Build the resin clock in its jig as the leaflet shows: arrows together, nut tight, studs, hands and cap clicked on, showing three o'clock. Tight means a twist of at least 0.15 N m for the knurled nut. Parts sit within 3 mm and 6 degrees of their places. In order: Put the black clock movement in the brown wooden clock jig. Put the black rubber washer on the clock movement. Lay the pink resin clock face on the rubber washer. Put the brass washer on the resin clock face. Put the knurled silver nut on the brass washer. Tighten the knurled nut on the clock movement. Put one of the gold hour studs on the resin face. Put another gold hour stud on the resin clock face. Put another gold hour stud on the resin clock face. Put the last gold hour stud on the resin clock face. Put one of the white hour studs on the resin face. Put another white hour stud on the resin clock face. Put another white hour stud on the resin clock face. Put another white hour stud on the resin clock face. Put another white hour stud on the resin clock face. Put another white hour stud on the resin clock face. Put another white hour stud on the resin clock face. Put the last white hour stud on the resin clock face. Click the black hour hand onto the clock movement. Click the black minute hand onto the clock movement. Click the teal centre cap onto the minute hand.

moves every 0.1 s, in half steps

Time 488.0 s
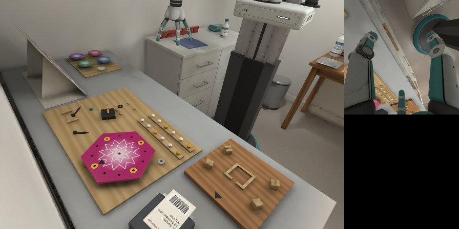C537 R508583528500600500578500438158t500410647i585472647m553573647r447573647l415472647e566436535

R502498502
B503499499
B510497495
B519493490
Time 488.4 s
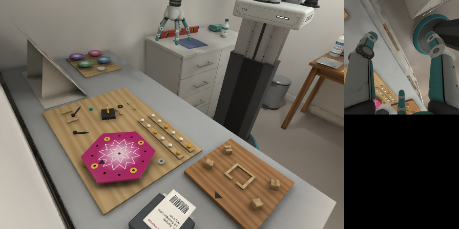C537 R506582528500600500578500437158t500410647i585472647m553573647r447573647l415472647e564436534

B528490485
B536487482
B542485479
B547483476
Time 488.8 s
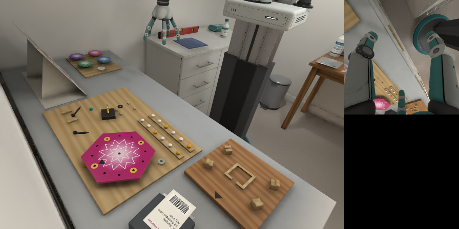C537 R490583526500600500574500433158t500410647i585472647m553573647r447573647l415472647e550436530

B549482475
R500500500 B549482475
B547483476
B543485477
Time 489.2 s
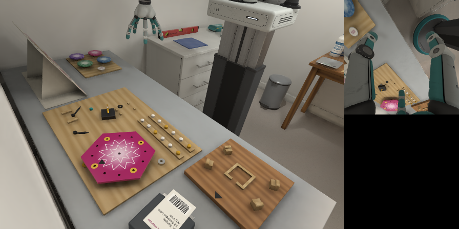C537 R469583525500600500569500427158t500410647i585472647m553573647r447573647l415472647e530436525

B537487480
B530489484
B522492489
B513496494
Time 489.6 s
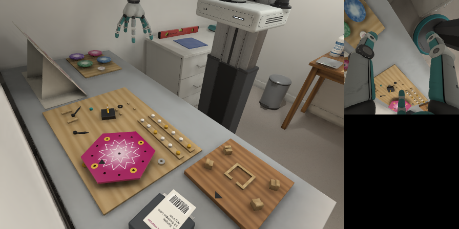C537 R457583525500600500566500425158t500410647i585472647m553573647r447573647l415472647e516436522

hold
hold
hold
hold
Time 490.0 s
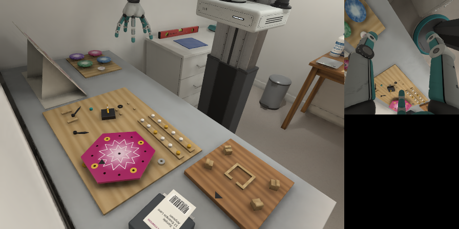C537 R458583525500600500566500424158t500410647i585472647m553573647r447573647l415472647e515436522

hold
hold
hold
R504496502e506502500
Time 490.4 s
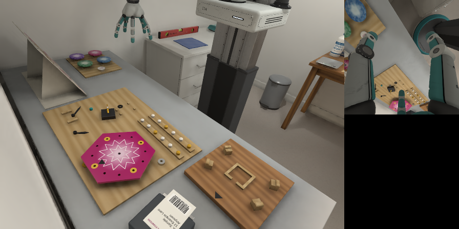C537 R457583525500600500566500424158t500410647i585472647m553573647r447573647l415472647e515436522

Re510504499
Re512506499
Re512508499
Re514510499
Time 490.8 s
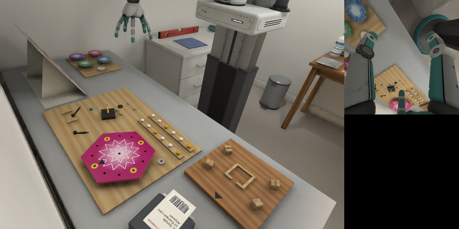C537 R457583525500600500566500424158t500410647i585472647m553573647r447573647l415472647e517438522

Re516512499
Re520514499
Re522516499
Re522518499
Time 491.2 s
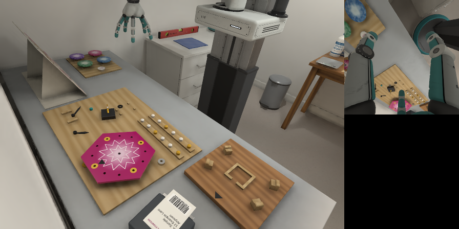C537 R457583525500600500566500424158t500410647i585472647m553573647r447573647l415472647e521441521

Re524520499
Re526522498
Re528524498
Re528526498
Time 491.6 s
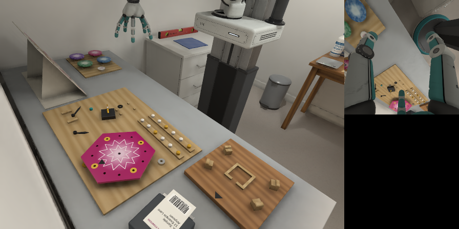C537 R457583525500600500566500424158t500410647i585472647m553573647r447573647l415472647e527445521

Re528528498
Re528528498
Re526530498
Re526530498
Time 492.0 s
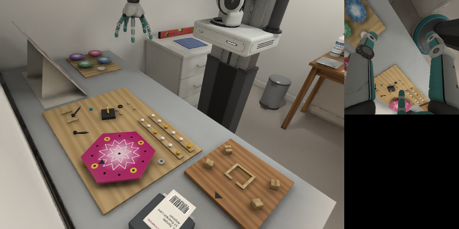C537 R457583525500600500566500424158t500410647i585472647m553573647r447573647l415472647e533451521

Re526530498
Re526530498
Re524532499
Re524532499
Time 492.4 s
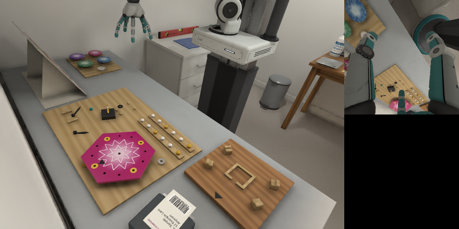C537 R458583525500600500566500424158t500410647i585472647m553573647r447573647l415472647e538458520

Re524534499
Re522536499
Re522536499
Re522536499
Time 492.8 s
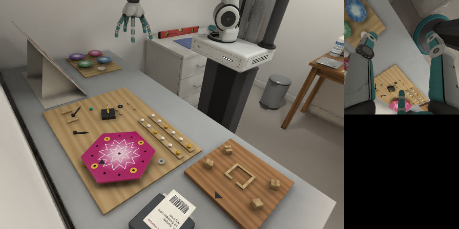C537 R458583525500600500566500424158t500410647i585472647m553573647r447573647l415472647e543465520

Re520536499
Re520536499
Re518536499
Re518536499
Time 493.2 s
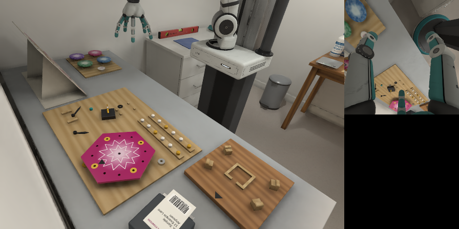C537 R458583525500600500566500424158t500410647i585472647m553573647r447573647l415472647e548473520

Re516538499
Re514536499
Re512530499
Re508524500
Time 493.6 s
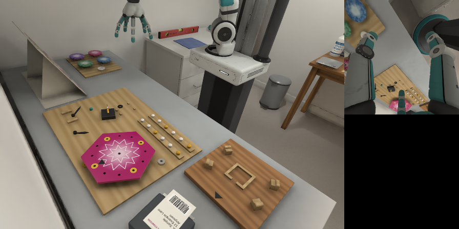C537 R458582525500600500566500424158t500410647i585472647m553573647r447573647l415472647e551480519

Re506520500
Re506518500
hold
R500502500e502512500
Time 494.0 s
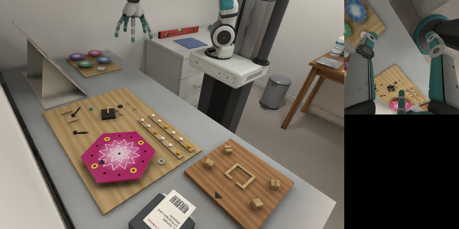C537 R458582525500600500566500424158t500410647i585472647m553573647r447573647l415472647e553484519

Re502510500
hold
hold
hold
R500502494t500501500i499500500m499499500r501499500l501500500
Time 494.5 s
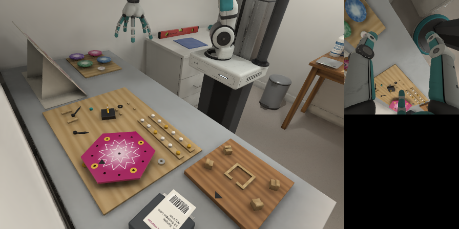C537 R457583525500600500566500424158t500410647i585472647m553573647r447573647l415472647e553485519

R499506486500502500500t500504500i496501500m497496500r503496500l504501500
R496512470500504500500t500508500i493502500m496494500r504494500l507502500
R495516456500506500500t500510500i491503500m495493500r505493500l509503500
R493522440500508500500t500510500i490503500m494492500r506492500l510503500
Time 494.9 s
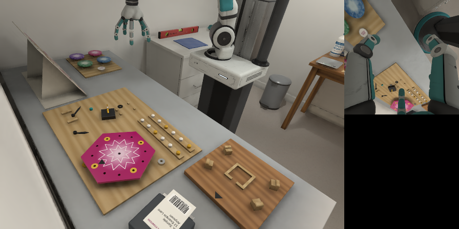C537 R457585519500600500564500423148t500418647i578474647m548566647r452566647l422474647e551485518

R492526428500510500500t500508500i490504500m494492500r506492500l510504500
R492528422500510500500t500506500i490504500m494491500r506491500l510504500
R490526422498508502500t500505500i490504500m494491500r506491500l510504500
R490528422498508502500t500506500i490503500m494491500r506491500l510503500
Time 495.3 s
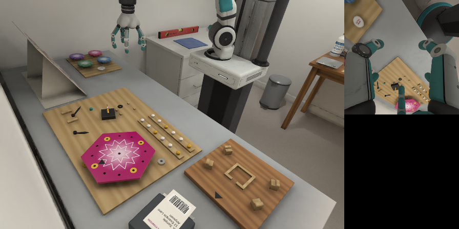C537 R454591503500600501558500419124t500428647i566479647m541556647r459556647l434479647e546487515

R490528422498510500500t500506500i490503500m493491500r507491500l510503500
R490528422498510500500t500508500i489503500m493491500r507491500l511503500
R492528422498510500500t500508500i489503500m493491500r507491500l511503500
R492528422500510500500t500509500i496501500m497496500r503496500l504501500
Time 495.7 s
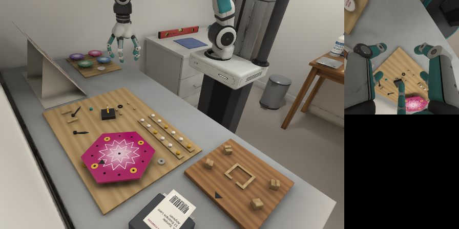C537 R452597486500600500552500415100t500437647i553483647m533545647r467545647l447483647e540489510

R492528424500510500500t500509500i496501500m497496500r503496500l504501500
R490526424498510500500t500508500i497501500l503501500
R490526424498510500500t500504500
R492528422498510502500
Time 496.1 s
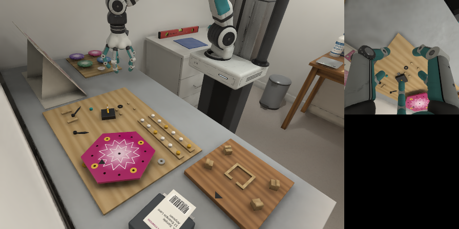C537 R449603469501600501545500411088t500447647i549484647m530542647r470541647l451484647e532493503

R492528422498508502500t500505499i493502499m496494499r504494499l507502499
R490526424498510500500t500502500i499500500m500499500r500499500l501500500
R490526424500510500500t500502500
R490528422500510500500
